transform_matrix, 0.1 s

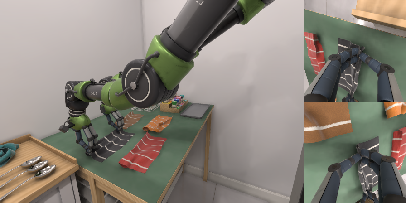R 678 -69 812, -38 -1 -93, -92 6 38, 0, tips 0 4 142, 12 20 146, -12 21 146. L 647 125 814, -38 -1 -93, 92 10 -38, 1, tips 0 19 144, 12 1 146, -12 0 146. Base. Camera 182 462 1127, 45 -86 -25, -89 -45 -4
right matrix: -0.046 -0.924 -0.379 0.678 -0.998 0.055 -0.014 -0.069 0.034 0.378 -0.925 0.812; gripper: 0.000; thumb: 0.000 0.004 0.142; index: 0.012 0.020 0.146; middle: -0.012 0.021 0.146
left matrix: -0.094 0.921 -0.379 0.647 0.995 0.097 -0.012 0.125 0.025 -0.378 -0.925 0.814; gripper: 0.001; thumb: 0.000 0.019 0.144; index: 0.012 0.001 0.146; middle: -0.012 0.000 0.146
base: 0.000 0.000 0.000

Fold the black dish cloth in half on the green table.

right matrix: -0.047 -0.927 -0.373 0.688 -0.998 0.056 -0.013 -0.070 0.033 0.372 -0.928 0.809; gripper: 0.001; thumb: 0.000 0.015 0.136; index: 0.012 0.011 0.142; middle: -0.012 0.009 0.143
left matrix: -0.096 0.923 -0.372 0.659 0.995 0.098 -0.012 0.126 0.026 -0.371 -0.928 0.809; gripper: 0.000; thumb: 0.000 0.006 0.139; index: 0.012 0.013 0.140; middle: -0.012 0.011 0.140
